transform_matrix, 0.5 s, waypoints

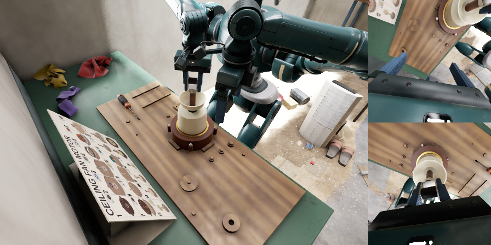R 385 43 1077, -1 0 -100, 61 -79 0, 34. L 427 225 1139, -1 0 -100, -94 -33 1, 110. Base. Camera 784 460 1485, -46 -54 -71, -75 66 -1
right matrix: 0.794 0.608 -0.006 0.385 0.608 -0.794 0.001 0.043 -0.004 -0.004 -1.000 1.077; gripper: 0.034
left matrix: 0.327 -0.945 -0.007 0.427 -0.945 -0.327 -0.004 0.225 0.001 0.007 -1.000 1.139; gripper: 0.110
base: 0.000 0.000 0.000

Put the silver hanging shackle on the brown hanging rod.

right matrix: 0.894 -0.448 -0.008 0.385 -0.448 -0.894 0.011 0.044 -0.012 -0.006 -1.000 1.077; gripper: 0.022
left matrix: 0.327 -0.945 -0.006 0.427 -0.945 -0.327 -0.004 0.225 0.002 0.007 -1.000 1.139
